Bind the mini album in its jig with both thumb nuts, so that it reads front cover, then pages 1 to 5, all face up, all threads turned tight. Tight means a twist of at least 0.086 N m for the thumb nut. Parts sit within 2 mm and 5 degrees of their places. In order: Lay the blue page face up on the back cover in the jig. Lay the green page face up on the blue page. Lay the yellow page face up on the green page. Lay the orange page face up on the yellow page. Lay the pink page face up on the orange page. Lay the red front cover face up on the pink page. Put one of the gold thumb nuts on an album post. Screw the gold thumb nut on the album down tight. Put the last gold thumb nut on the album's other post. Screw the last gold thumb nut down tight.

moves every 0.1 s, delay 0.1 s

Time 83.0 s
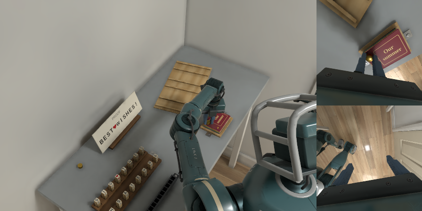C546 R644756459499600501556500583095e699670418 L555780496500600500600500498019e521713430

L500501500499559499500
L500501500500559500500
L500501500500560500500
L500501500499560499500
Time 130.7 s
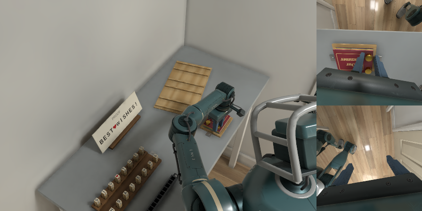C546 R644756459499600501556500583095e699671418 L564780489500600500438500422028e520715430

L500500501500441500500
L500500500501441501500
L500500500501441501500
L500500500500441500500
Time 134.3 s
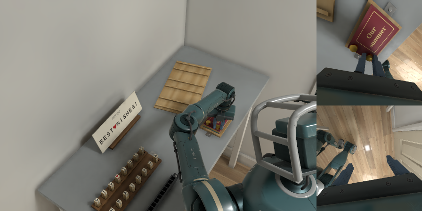C546 R644756459499600501556500583095e699670418 L564780489500600500595500469019e521713430

L500501500500559499500
L500501500500559499500
L500501500499559499500
L500501500499559500500
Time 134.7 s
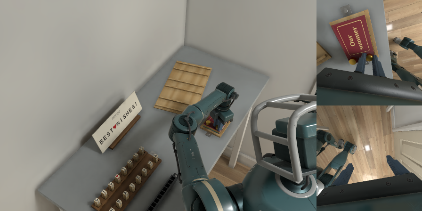C546 R644756459499600501556500583095e699670418 L564780489500600500537500407019e520714430

L500501500499559500500
L500501500499559500500
L500501500499559500500
L500501500499559499500
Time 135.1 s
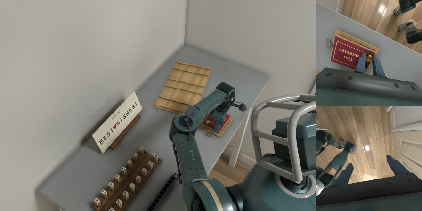C546 R644756459499600501556500583095e699670418 L564780489500600500453500412019e520715430

L500501500499559499500
L500501500499559500500
L500501500500559500500
L500501500499559500500
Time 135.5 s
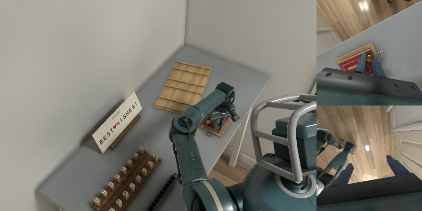C546 R644756459499600501556500583095e699670418 L564780489500600500402500480019e520716430

L500501500499555500500
L500501500500535500500
L500501500500513500500
hold
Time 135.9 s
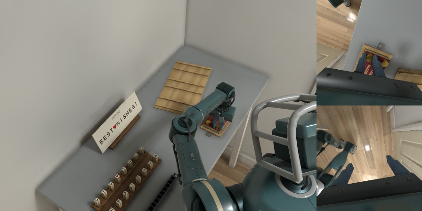C546 R644756459499600501556500583095e699670418 L564780489500600500409500542019e520716430

hold
L500501500500500500510
L500501500500500500509
hold
hold
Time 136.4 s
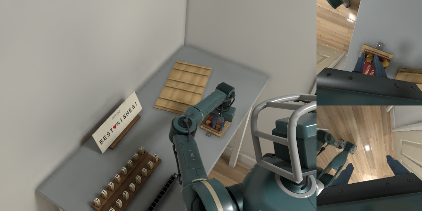C546 R644756459499600501556500583095e699670418 L564781489500600500410500543028e520716430

L500499500500496500500
L500499500500475500500
L500499500500454500500
L500499500501443500500
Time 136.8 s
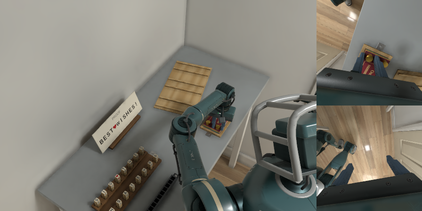C546 R644756459499600501556500583095e699670418 L564780489500600500404500529028e520716430

L500499500501441500500e500494501
L500500500500441500500
L500500500500441500500
L500501500500441500500
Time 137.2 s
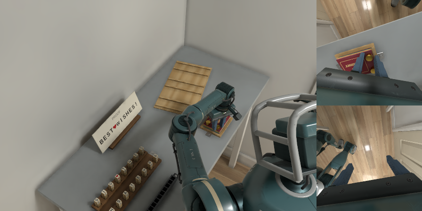C546 R644756459499600501556499583095e699670418 L564780489500600500416500446028e520714430

L500500500500441501500
L500500500500441501500
L500500500501441500500
L500500500501441500500
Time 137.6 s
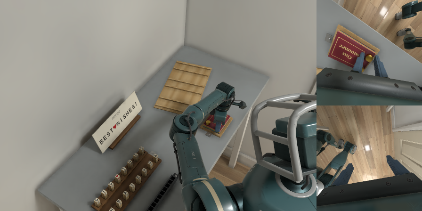C546 R644756459499600501556500583095e699670418 L564780489500600499487499401028e521714430

L500500500501441500500
L500500500500441501500
L500500500500441501500
L500500500501441500500
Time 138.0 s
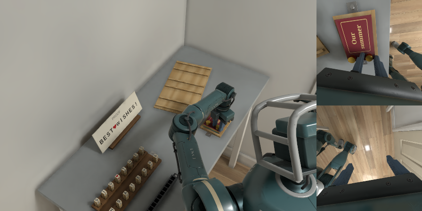C546 R644756459499600501556500583095e699670418 L564780489500600500568500426028e520714430

L500500500501441500500
L500500500500441500500
L501500500500441500500e502495501
L500500500500441501500
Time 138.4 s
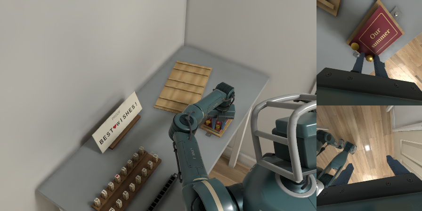C546 R644756459499600501556500583095e699670418 L564780489500600500600500504028e520713430

L500500500500441501500
L500500500501441500500
L499500500501441500500
L499500500500441500500
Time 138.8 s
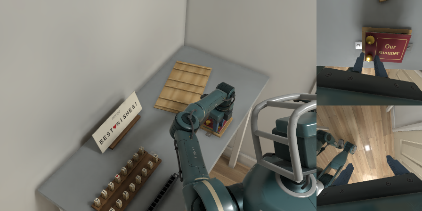C546 R644756459499600501556500583095e699670418 L565780489500600500561500579028e521711430

L500500500500445500500
L500500500500465501500
L500500500
L500500500500498500500
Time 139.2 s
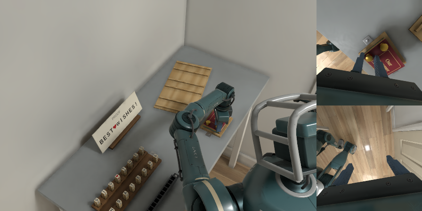C546 R644756459499600501556500583095e699670418 L564780489500600500492500600028e521710430

hold
hold
L500500500500501500472
hold
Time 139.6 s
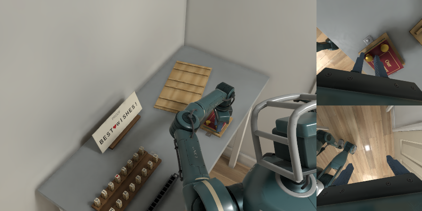C546 R644756459499600501556500583095e699670418 L564780489500600500490500600028e521710430

hold
hold
L500500500500504500500
L500500500500524500500
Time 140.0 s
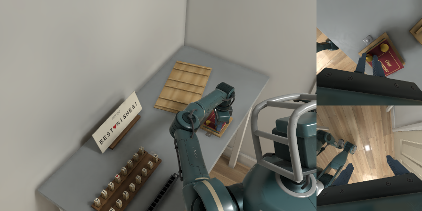C546 R644756459499600501556500583095e699670418 L564780489500600500491500600019e521710430

L500501500499545500500
L500501500499556500500
L500501500499559499500
L500501500499559499500
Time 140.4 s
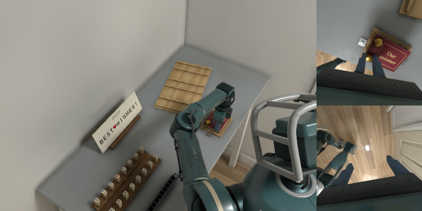C546 R644756459499600501556500583095e699670418 L564780489500600500545500589019e521711430

L500501500500558500500
L500501500500558500500
L500501500499559500500
L500501499499559500500
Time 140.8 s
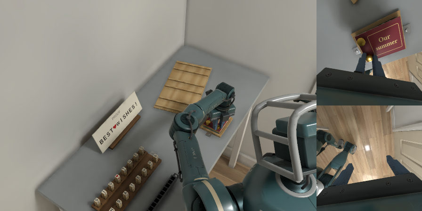C546 R644756459499600501556500583095e699670418 L564780489500600500597500524019e521712430

L500501499499559499500
L500501500499559499500
L500501500499559499500
L500501500500559499500
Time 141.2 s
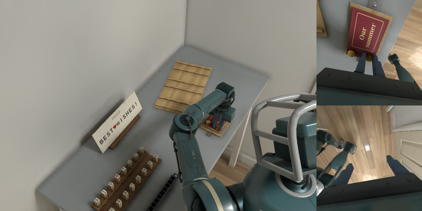C546 R644756459499600501556500583095e699670418 L564780489500600500580500441019e521713430

L500501500500559499500
L500501500500558500500
L500501500499558500500
L500501500499559500500
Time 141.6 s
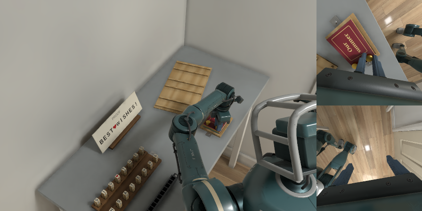C546 R644756459499600501556500583095e699670418 L564780489500600500507500400019e520714430

L500501500499559500500
L500501500499559500500
L500501500499559500500
L500500500500559499500
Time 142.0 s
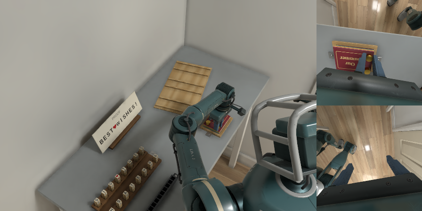C546 R644756459499600501556500583095e699670418 L564780489500600500428500430019e520715430

L500500500500555499500
L500500500500536500500
hold
hold
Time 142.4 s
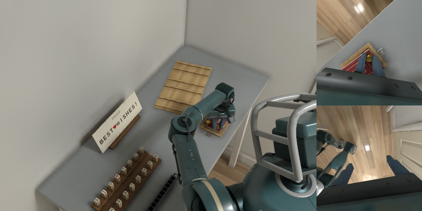C546 R644756459499600501556500583095e699670418 L564781489500600500400500495019e520716430

hold
L500500500499520500500
L500500500499536500500
L500500500500527500500
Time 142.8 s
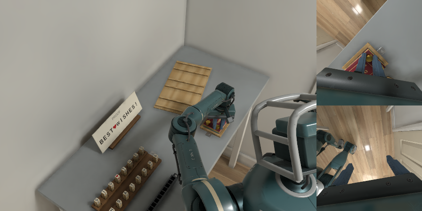C546 R644756459499600501556500583095e699670418 L564781489500600500400500508019e520716430

L500500500500511500500
hold
hold
L501500500500500500510
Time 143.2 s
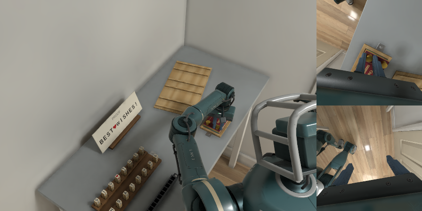C546 R644756459499600501556500583095e699670418 L564781489500600499405500532019e520716430

L501500500500500500509
hold
hold
L499498500
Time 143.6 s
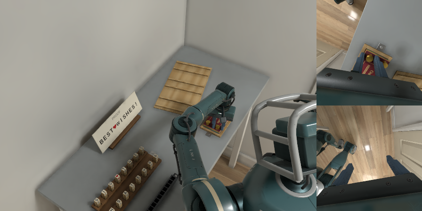C546 R644756459499600501556500583095e699670418 L564781489500600499405500532028e520716430

L499484500
L498468500500498500540
L493456498500494500540
L487451496500490500540
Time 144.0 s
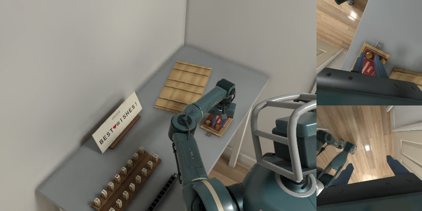C546 R644756459499600501556500583095e699670418 L564774489500600500405500531029e519712430

L484454495500491500540
L484463495500495500540
L490479497500498500540
L496493499500499500540
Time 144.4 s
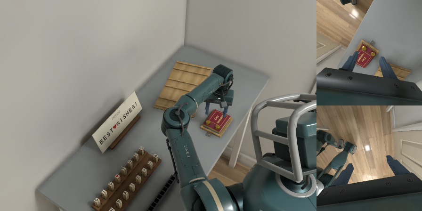C546 R644756459499600501556500583095e699670418 L558755487500600500402500520065e512702427

L500501500500500500536
hold
hold
hold
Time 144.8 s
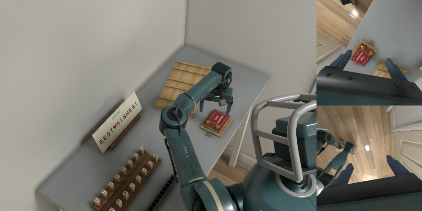C546 R644756459499600501556500583095e699670418 L557753487500600500402500520101e512701427

hold
hold
hold
hold
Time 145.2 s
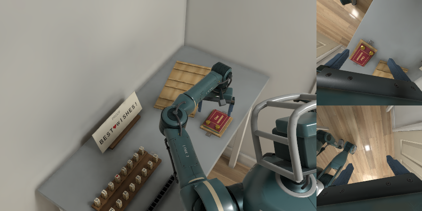C546 R644756459499600501556500583095e699670418 L557753487500600500402500520110e512701427

hold
hold
hold
hold
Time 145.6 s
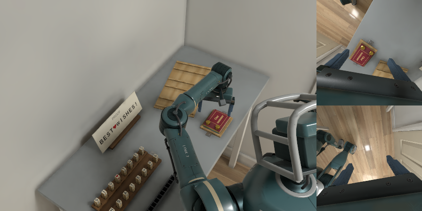C546 R644756459499600501556500583095e699670418 L557753487500600500402500520110e512701427

done
